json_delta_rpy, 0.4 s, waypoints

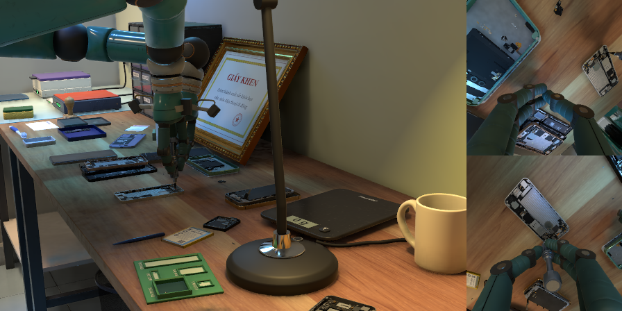R 503 -99 63, 1 0 -100, 66 75 1, 3, tips 0 -10 145, 12 9 146, -12 13 145. L 563 42 38, -28 -12 -95, -70 -65 29, 0, tips 0 6 145, 12 -4 146, -12 -3 146. Base. Camera 71 -1255 391, 43 87 -25, 90 -45 -2

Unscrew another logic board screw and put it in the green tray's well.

{"right": {"position": {"x": 0.5, "y": -3.1, "z": -3.1}, "rotation": {"roll": -0.3, "pitch": 0.6, "yaw": 48.0}, "grip": 0.00, "thumb": {"thumb_x": 0.0, "thumb_y": 20.3, "thumb_z": -10.5}, "index": {"index_x": 0.0, "index_y": -10.1, "index_z": -4.2}, "middle": {"middle_x": 0.0, "middle_y": -22.0, "middle_z": -10.1}}, "left": {"position": {"x": 0.3, "y": 0.0, "z": -0.6}, "thumb": {"thumb_x": 0.0, "thumb_y": -1.8, "thumb_z": -0.7}, "index": {"index_x": 0.0, "index_y": 1.5, "index_z": -0.8}, "middle": {"middle_x": 0.0, "middle_y": 1.6, "middle_z": -0.5}}, "base": {"forward": 0.0, "left": 0.1, "turn_left": 0.0}}
